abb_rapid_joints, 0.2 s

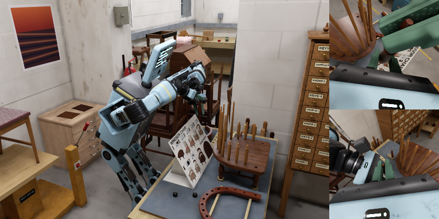R joints 148 39 -89 121 -94 45 43, 468 5 1217, 50 70 -51, 81 -58 0, 8. L joints 148 36 -102 122 -96 41 42, 470 -5 1122, 43 -63 -65, -83 -56 -1, 26. Torso joints 407. Base. Camera 890 -1379 1755, -40 83 -39, 91 42 -2
T_ROB_R: MoveAbsJ [147.8,39.2,-89.5,120.6,-94.3,44.9,42.5], vmax, fine, tool0;
T_ROB_R: g_MoveTo 7.6;
T_ROB_L: MoveAbsJ [147.9,36.4,-102.0,122.5,-96.0,41.0,41.8], vmax, fine, tool0;
T_ROB_L: g_MoveTo 26.4;
Set_torso [407.1];
Set_base [0.0,0.0,0.0];

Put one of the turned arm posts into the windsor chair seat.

T_ROB_R: MoveAbsJ [147.8,39.3,-89.5,120.6,-94.3,44.9,42.5], vmax, fine, tool0;
T_ROB_R: g_MoveTo 0.4;
T_ROB_L: g_MoveTo 44.4;
Set_base [-0.1,-0.1,0.0];
